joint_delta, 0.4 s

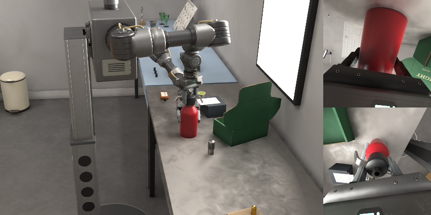R joints 95 2 -115 111 -65 -4 84, 407 -39 194, 1 0 -100, -92 -39 -1, 54. L joints 47 24 -95 80 -15 30 35, 406 -46 87, -17 -95 -26, 98 -18 0, 86. Torso joints 921. Base. Camera -110 -1783 1026, 19 88 -43, 98 -21 1

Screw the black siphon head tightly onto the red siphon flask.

R479500498487496490570484 L500501501504500498502485 T499 B500500500
